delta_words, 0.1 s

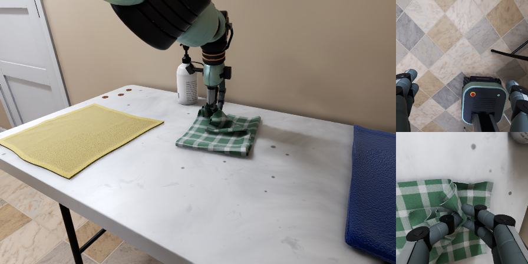R 48 288 698, 6 98 20, 35 -21 92, 0, tips 0 -7 144, 12 7 146, -12 7 146. L -824 287 530, 0 100 0, 97 0 25, 126, tips 0 75 145, 12 -74 147, -12 -74 147. Camera 1078, -1 47 88, 100 2 0

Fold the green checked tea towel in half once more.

R right 6 down 16 away 15 tipaway 2 tipright 2 open 1t500508496i500493497m500493497 L right 0
